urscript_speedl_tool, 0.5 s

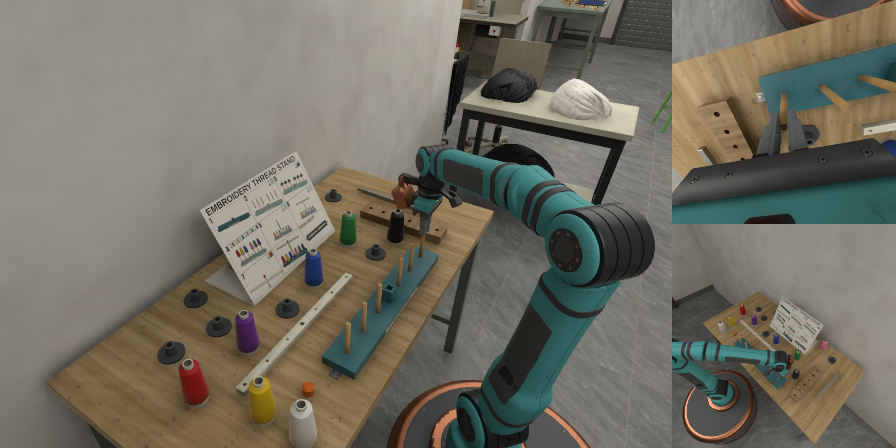R 267 752 1070, 0 100 1, -54 1 -84, 11. Base. Camera 883, 0 57 82, 100 -1 0

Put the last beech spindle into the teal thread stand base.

speedl(in_tool([0.001, 0.001, 0.025, 0.00, 0.00, 0.00]), a=5)
rq_move(255)
set_base([0.000, 0.000, 0.000])
